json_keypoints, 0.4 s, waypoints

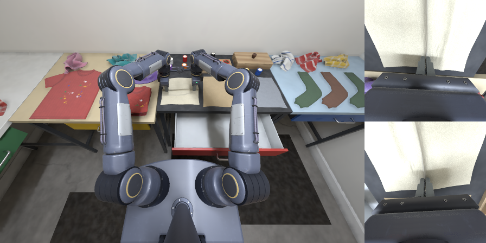R 648 -73 817, 0 0 -100, 100 -1 0, 2. L 641 114 816, 0 0 -100, -100 1 0, 2. Base. Head 0 60. Camera 42 14 1426, 50 -1 -87, 0 -100 1
{"right": {"points": [648.8, -73.1, 936.7, 637.4, -72.8, 816.8, 659.6, -73.0, 816.7]}, "left": {"points": [640.5, 114.0, 936.4, 629.6, 113.6, 816.4, 651.8, 113.5, 816.4]}, "base": [0.0, 0.0, 0.000], "head": [0.001, 1.048]}

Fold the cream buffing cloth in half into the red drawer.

{"right": {"points": [646.3, -73.3, 962.4, 633.4, -72.9, 842.4, 658.8, -73.0, 842.3]}, "left": {"points": [643.9, 113.8, 963.4, 633.9, 113.5, 843.4, 653.9, 113.3, 843.4]}, "base": [0.0, -0.2, 0.000]}
